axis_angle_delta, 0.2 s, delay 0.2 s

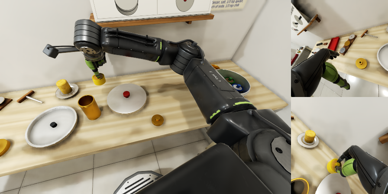R 553 -23 133, 5 1 -100, 100 -2 5, 3, tips 15 33 124, 16 58 125, 7 45 63, -10 42 56, -22 42 51. L 384 425 196, 3 1 -100, -89 -46 -3, 96, tips 15 12 123, 21 -106 124, 4 -106 125, -13 -107 122, -28 -104 102. Base. Camera 92 -32 451, 59 -29 -75, -44 -90 0

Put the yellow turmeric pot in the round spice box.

right position: -3.8 -9.2 2.0; rotation: -0.05 0.14 -0.99 4.6; gripper: 0.0; thumb: 0.2 1.4 -0.4; index: 0.2 -1.4 -0.5; middle: 0.0 0.0 0.0; ring: 0.0 0.0 0.0; little: 0.0 0.0 0.0
left position: 0.0 0.0 0.0
